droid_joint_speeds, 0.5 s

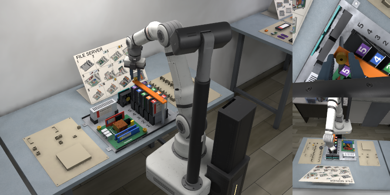R joints 15 22 102 0 55 45, 557 -130 179, 0 0 -100, -86 -51 0, 28. Torso joints 508. Base. Camera -610 945 1208, 57 -57 -59, -71 -70 -1

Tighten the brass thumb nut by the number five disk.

[0.00, 0.00, -0.01, 0.00, 0.02, -2.07, 0.75, 0.000, 0.000, 0.000, 0.000]
